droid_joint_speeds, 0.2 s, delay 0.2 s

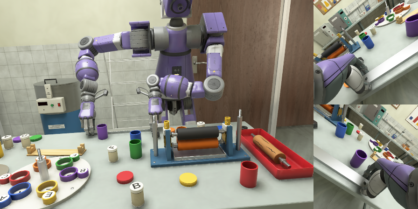R joints 114 115 -136 120 33 -18 40, 264 -442 815, 0 0 -100, 100 0 0, 25, tips 15 28 124, 24 68 125, 6 68 125, -10 40 60. L joints 63 -4 -101 108 4 -111 103, 264 -148 814, 0 0 -100, -100 0 0, 26, tips 15 -28 124, 24 -68 125, 6 -69 125, -10 -40 60. Torso joints 455. Base. Camera 1190 -167 1190, -96 4 -28, 6 100 -5

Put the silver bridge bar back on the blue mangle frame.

[-0.52, 0.08, 0.65, 0.26, 0.35, -0.10, -0.16, 0.88, -0.004, -0.028, 0.015, 0.000, 0.013, 0.005, 0.000, 0.016, 0.004, 0.000, 0.002, -0.005, 0.24, -0.06, 0.08, 0.24, 0.28, -0.25, 0.06, 0.89, -0.001, 0.018, 0.010, 0.001, -0.005, 0.003, 0.002, -0.006, 0.003, 0.000, -0.005, -0.008, 0.001, 0.000, 0.000, 0.00]
